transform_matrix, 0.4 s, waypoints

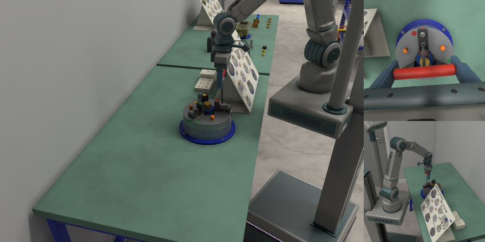R 309 366 1088, 1 1 -100, -42 91 0, 95. Base. Camera -357 1366 1679, 56 -62 -55, -76 -65 -4
matrix: -0.907 -0.422 0.012 0.309 -0.422 0.907 0.006 0.366 -0.013 0.001 -1.000 1.088; gripper: 0.095
base: 0.000 0.000 0.000

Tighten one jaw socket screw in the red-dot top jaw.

matrix: -0.877 -0.480 0.011 0.310 -0.480 0.877 0.007 0.367 -0.013 0.001 -1.000 1.079; gripper: 0.085
